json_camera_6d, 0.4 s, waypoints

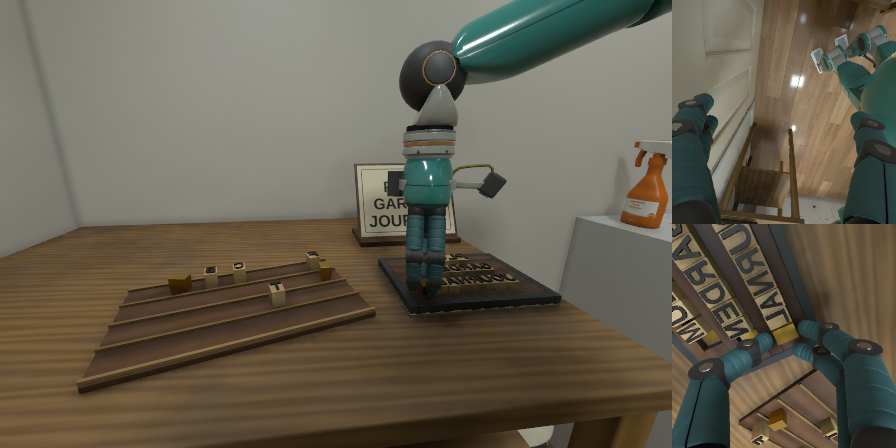R 110 66 368, 1 98 20, -25 19 -95, 21, tips 0 -20 146, 12 21 147, -12 16 145. L -301 1 -284, -1 96 27, 96 -7 26, 126, tips 0 75 145, 12 -74 147, -12 -74 147. Base. Head -46 16. Camera 199, 0 -96 -27
{"right": {"position": [0.110, 0.066, 0.368], "rotation": [0.968, 0.040, -0.247, -0.250, 0.192, -0.949], "gripper": 0.021, "thumb": [0.000, -0.020, 0.146], "index": [0.012, 0.021, 0.147], "middle": [-0.012, 0.016, 0.145]}, "left": {"position": [-0.301, 0.001, -0.284], "rotation": [-0.271, -0.266, 0.925, 0.963, -0.066, 0.263], "gripper": 0.126, "thumb": [0.000, 0.075, 0.145], "index": [0.012, -0.074, 0.147], "middle": [-0.012, -0.074, 0.147]}, "base": [0.000, 0.000, 0.000], "head": [-0.799, 0.276]}

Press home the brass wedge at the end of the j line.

{"right": {"position": [0.110, 0.059, 0.365], "rotation": [0.968, 0.040, -0.247, -0.250, 0.192, -0.949], "gripper": 0.024, "thumb": [0.000, -0.020, 0.146], "index": [0.012, 0.022, 0.147], "middle": [-0.012, 0.017, 0.145]}, "left": {"position": [-0.301, 0.001, -0.284], "rotation": [-0.271, -0.266, 0.925, 0.963, -0.066, 0.263], "gripper": 0.126, "thumb": [0.000, 0.075, 0.145], "index": [0.012, -0.074, 0.147], "middle": [-0.012, -0.074, 0.147]}, "base": [0.000, 0.000, 0.000], "head": [-0.799, 0.276]}
